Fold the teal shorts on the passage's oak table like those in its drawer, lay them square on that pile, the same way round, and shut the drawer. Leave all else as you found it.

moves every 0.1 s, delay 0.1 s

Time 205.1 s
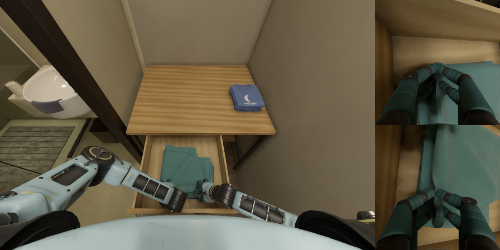C555 R513688276463590525491469595000t519489629i519504627m481510628r481494627e592606227 L464688277459585531510470595000t518503630i519495633m481492628r481509629e426598278 E500555

R499499495497500499500 L499500496497500500500
R499499495497500499500 L499500495497500499500
R499500495496500499500 L499500495496500500500
R499500495496500500500 L499500494496500500500
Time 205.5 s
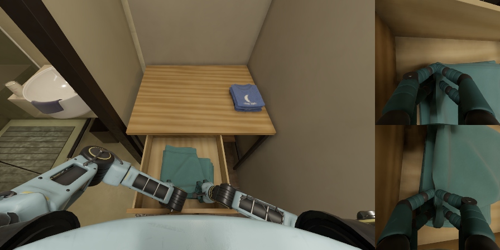C555 R512688275464591522491473596000t519489629i519504627m481510628r481494627e592606228 L464688276459587528510473596000t518503630i519495633m481492628r481509629e425598278 E500555

R499500494496500500500 L498500494496500500500
R500500494497500500500 L498500495496500499500
R500500495497500499500 L499500495
R500500496497500499500 L499501496497500499500
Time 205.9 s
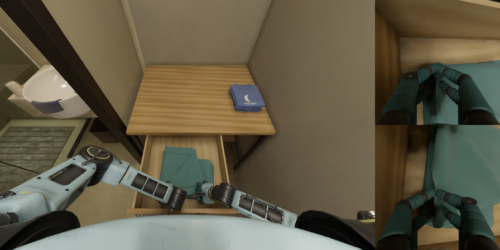C555 R512688273464592519491477597000t519489629i519504627m481510628r481494627e592606228 L463688274459588525510477597000t518503630i519495633m481492628r481509629e424598278 E500555

R499500497 L499501496
L499500497498500500500
R500500498
hold
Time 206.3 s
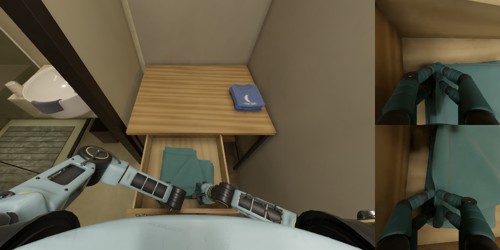C555 R512688272465592517490479597000t519489629i519504627m481510628r481494627e592606229 L463688274460589523510479597000t518503630i519495633m481492628r481509629e424597278 E500555

hold
hold
R500499499497501500500t499525485i500469476m500466475r500532476 L499500500498501500500t500474481i500543461m500533475r500466474
R500498500495501500500t499510494i500487492m500483490r500514491 L499500500496501500500t500492493i500522483m500516491r500483490
R499498500493501500500t499492501i500512503m500507501r500490502 L499500500495501500500t500514500i500492497m500492501r500507501
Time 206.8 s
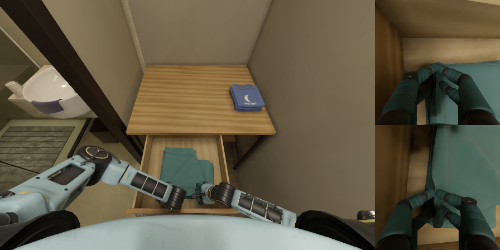C555 R512688272465592515491481598000t519489629i519504627m481510628r481493627e592606229 L463688274460589522510481598000t518504630i519495632m481491628r481510629e423597278 E500555

R499498500493500500500t499485502i500522504m500516503r500481504 L499500500494500500500t500522501i500479499m500483503r500516502
R500499500494500500500t500483503i500525505m500518503r500479504 L499499500494500500500m500480503r500518503
R500498501494500501500t500490501i500516502 L500499501494500500500r500515502
R500499501494500501500t500497500m500505500r500494500 L500499501494500500500m500494500r500506500
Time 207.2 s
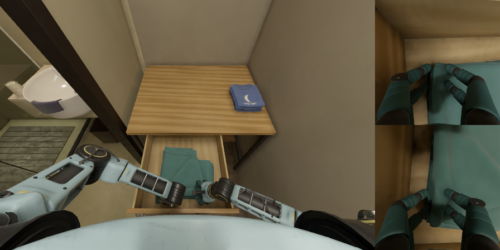C555 R512688272465593508491488599035t518473631i519525631m481526631r481474631e592607232 L463688274460590516511488599032t518525631i519477631m481474631r481526631e423596279 E500555

R500499501494500500500i500501500 L500499501494500500500r500501500
R500499501494500500500m500499500r500501500 L500499501494500500500m500501500
R500499500494500500500m500499500r500501500 L500499500494500500500m500501500r500499500
R500499501494500500500 L500499500494500500500
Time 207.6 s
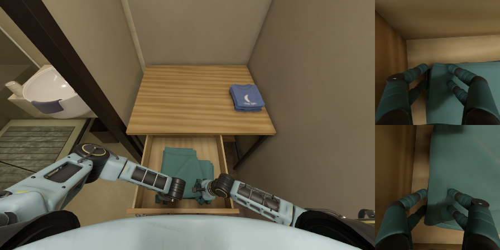C555 R512688273464593501491495600037t518473631i519526631m481527631r481473631e591607234 L463688274459591509511495599036t518526631i519474631m481473631r481527631e422596279 E500555

R500498501494500500500 L500499501494500500500
R499498500494500500500 L500499501494500500500
R500499500494500500500 L500499501494500500500
hold
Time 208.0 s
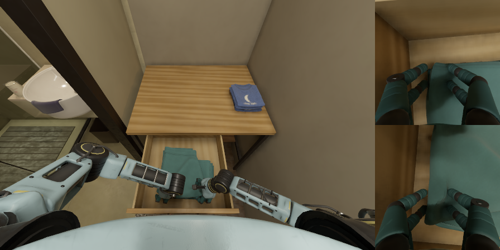C555 R512687273464593495492502600037t518474631i519526631m481526631r481473631e591607236 L463687274459591503511502599036t518526631i519474631m481473631r481527631e422595280 E500555

R500499500497500500500 L500499499
R499498499 L500499498498500500500
R499497499498500500500 L499498498
R499497498498500499500 L499497498498500500500
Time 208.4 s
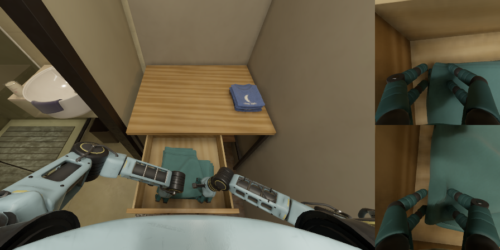C555 R512687273464593492491505600037t518474631i519526631m481526631r481473631e590607237 L463687274459591500511505599036t518526631i519474631m481473631r481527631e422595280 E500555

R500496499497500499500 L499496498498500499500
R500495499497500499500 L500496498497500499500
R500494499497500499500 L500495498497500499500
R500494498497500499500 L499494498496500499500
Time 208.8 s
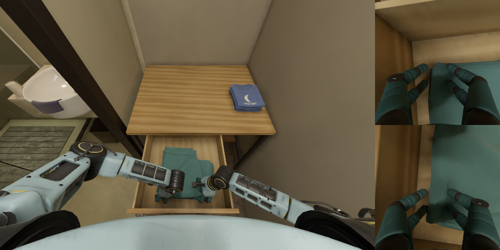C555 R512685273465593489492508599037t518474631i519526631m481526631r481473631e590607238 L463686274460592497511508599036t518526631i519474631m481473631r481527631e421594280 E500555

R499493498497500499500 L499493498496500499500
R499492498497499499500 L499492499496500499500
R499491498497499498500 L500491499497500499500
R499490498 L499490499497499498500
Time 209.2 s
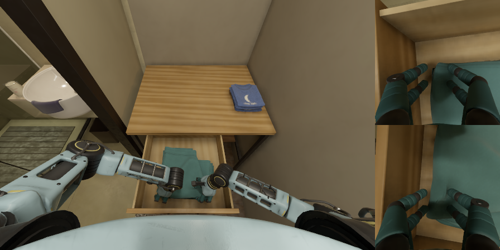C555 R512683272466593486491512599037t518474631i519526631m481526631r481473631e590607239 L463683273461592493511512599036t518526631i519474631m481473631r481527631e419593281 E500555

R500489498498500498500 L499489499498499498500
R500489499498500498500 L499488499498499498500
R499488499499500498500 L499487500499500498500
R499487499500500497500 L497486500499500497500
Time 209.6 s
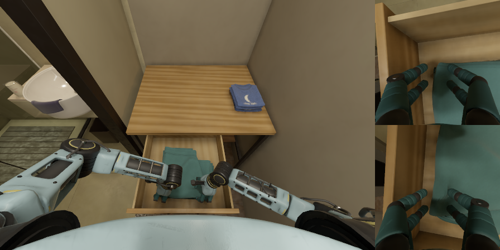C555 R512679272468593484491514599037t518474631i519526631m481526631r481473631e590607240 L463680273464593491510514599036t518526631i519474631m481473631r481527631e416591281 E500555

R498485499501500497500 L496484501500500496500
R498484499502500496500 L494483501501499496500e484487503
R497483499503500496500 L493481503501499495500
R496483499504500496500 L491480504502499495500
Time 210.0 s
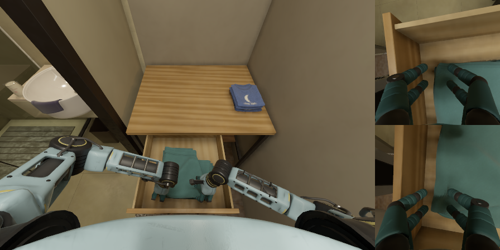C555 R512674272472595486492513599037t518474631i519526631m481526631r481473631e591607240 L461674274468594491510513599036t518526631i519474631m481473631r481527631e411587282 E500555

R496483499504500496500 L490479505502499494500
R496483498505500495500 L489479505502499494500
R496484498505500495500 L488479506502499494500
R496485498505501495500 L486480507501500494500
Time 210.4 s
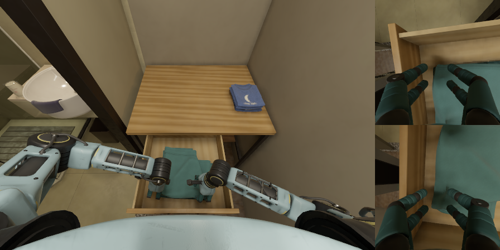C555 R511669272477597491492508599037t518474631i519526631m481526631r481473631e590607241 L458667276475597493510510599036t518526631i519474631m481473631r481527631e403581281 E500555

R496486498505501496500 L484481509502500494500
R496486496506501496500 L481481512502500494500
R496487494506501496500 L478482516502499494500
R496488492507501496500 L475482519502499494500
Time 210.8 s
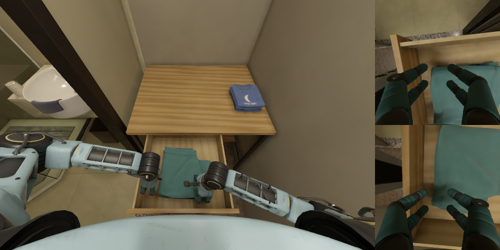C555 R509664271482598497494502600037t518474631i519526631m481526631r481473631e589608240 L452661280482598495511507599036t518526631i519474631m481473631r481527631e393575277 E500555

R497489491507502496500e497502499 L473483521502499494500
R497490490507502496500 L472484522502500493500
R497490490507502496500 L471485522502500493500
R497492489506502497500 L472486522502500494500
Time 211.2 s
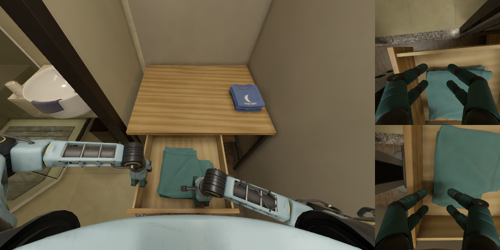C555 R509661268486599505496494600037t518474631i519526631m481526631r481473631e588608240 L443655287490599497511504599036t518526631i519474631m481473631r481527631e383567269 E500555

R497492490506501497500 L473486521502500495500
R498493491506501497500 L475488520502500495500
R498494492506501498500 L478489518502500496500
R499495493505502498500 L481491516501500496500
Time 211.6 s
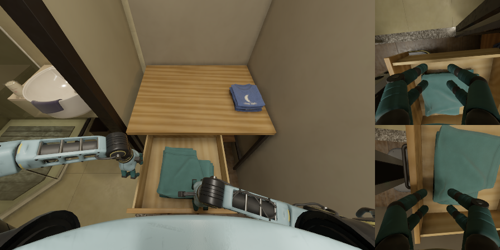C555 R508658266490599512497487599037t518474631i519526631m481526631r481473631e587609238 L435651294497600499511502599036t518526631i519474631m481473631r481527631e377562262 E500555

R499496494 L485492513501500497500
R499497495503501499500 L489495509
L493496505501500499500
L496498503
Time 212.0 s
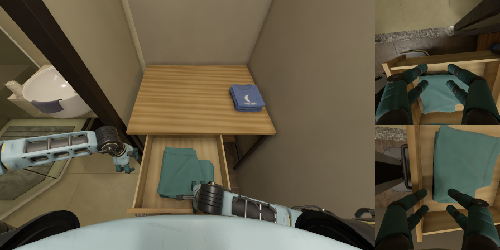C555 R507657264491598516498484599037t518474631i519526631m481526631r481473631e586610237 L431650298500600499511501599036t518526631i519474631m481473631r481527631e376560259 E500555

hold
hold
R501500499
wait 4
L502500499
hold
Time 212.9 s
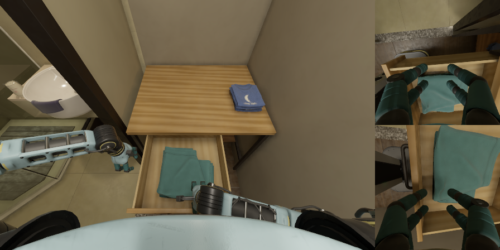C555 R507657264491598517498483599037t518474631i519526631m481526631r481473631e586610237 L430649299500600500511500599036t518526631i519474631m481473631r481527631e375560258 E500555

hold
L501499499
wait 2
R499500494501494498500
R498501489502488496500
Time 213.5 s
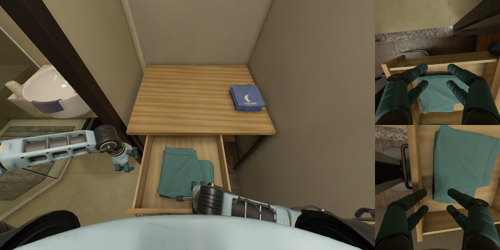C555 R507657264491598517498483599037t518474631i519526631m481526631r481473631e586610237 L430649299500600500511500599036t518526631i519474631m481473631r481527631e375560259 E500555

R497502485503483494500
R497503484504482494500
R497503484503482494500
R496503484503482494500
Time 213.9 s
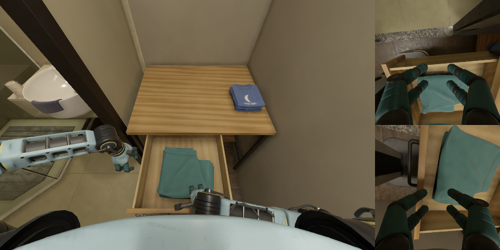C555 R506658260494598519479480596037t518474631i519526631m481526631r481473631e585610238 L430649299500600500511500599036t518526631i519474631m481473631r481527631e375560259 E500555

R496502484503481494500
R496503484503481494500
R497503484503481494500
R497503484503482494500e493501507
